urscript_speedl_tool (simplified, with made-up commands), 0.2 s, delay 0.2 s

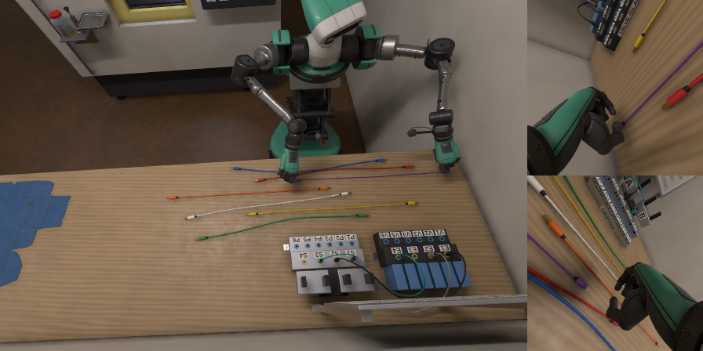R 47 936 466, -34 94 -3, 11 1 -99, 5, tips 18 33 107, 18 62 108, 6 43 75, -10 40 66, -22 39 59. L 694 949 506, 41 91 1, -2 0 100, 5, tips 18 -32 106, 18 -61 108, 6 -43 74, -10 -41 66, -21 -39 59. Base. Camera 1003, -4 89 45, 100 5 0

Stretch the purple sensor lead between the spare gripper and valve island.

right: speedl(in_tool([0.011, 0.002, 0.002, 0.00, 0.00, 0.00]), a=5)
right: rq_move(241)
right: set_thumb([0.000, 0.000, 0.000])
right: set_index([0.000, 0.000, 0.000])
right: set_middle([0.000, 0.000, 0.000])
right: set_ring([0.000, 0.000, 0.000])
right: set_little([0.000, 0.000, 0.000])
left: speedl(in_tool([-0.019, -0.002, 0.004, -0.01, 0.02, 0.01]), a=5)
left: rq_move(241)
left: set_thumb([0.000, 0.000, 0.000])
left: set_index([0.000, 0.000, 0.000])
left: set_middle([0.000, 0.000, 0.000])
left: set_ring([0.000, 0.000, 0.000])
left: set_little([0.000, 0.000, 0.000])
set_base([0.000, 0.000, 0.00])
